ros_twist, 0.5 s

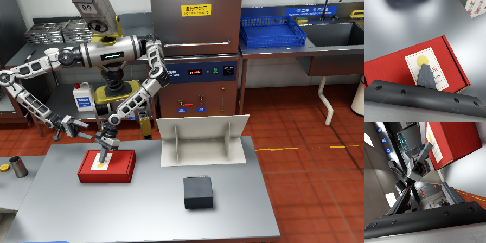R 333 -203 946, 60 79 -12, -19 -1 -98, 80. L 485 -163 880, 33 -48 -82, -83 -56 0, 0. Base. Camera 1569 -68 1867, -76 22 -61, 31 95 -5

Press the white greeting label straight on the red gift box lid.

right_twist: {linear: {x: -0.007, y: -0.010, z: 0.004}, angular: {x: 0.00, y: 0.00, z: 0.00}}
right_gripper: {position: 0.080}
left_twist: {linear: {x: -0.072, y: 0.028, z: 0.007}, angular: {x: 0.00, y: 0.00, z: 0.00}}
left_gripper: {position: 0.000}
cmd_vel: {linear: {x: 0.000, y: 0.000}, angular: {z: 0.000}}
